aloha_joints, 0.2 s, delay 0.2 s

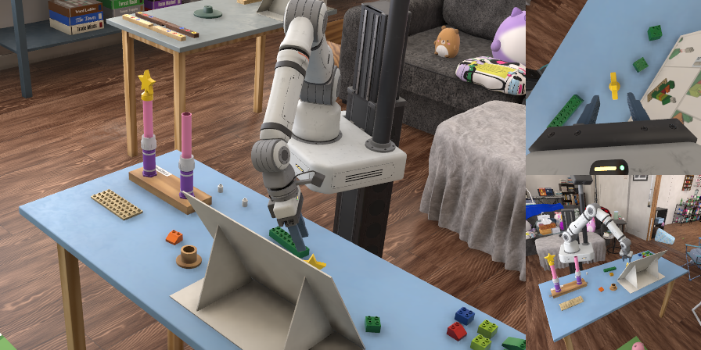R joints -49 43 91 28 52 65, 377 498 122, -31 21 -93, 56 83 0, 50. Torso joints 479. Camera 1112 1711 1035, -40 -79 -47, -90 44 5
[-0.863, 0.747, 1.585, 0.490, 0.914, 1.140, 0.45, 0.479]

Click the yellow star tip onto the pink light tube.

[-0.880, 0.786, 1.588, 0.511, 0.868, 1.135, 0.45, 0.479]
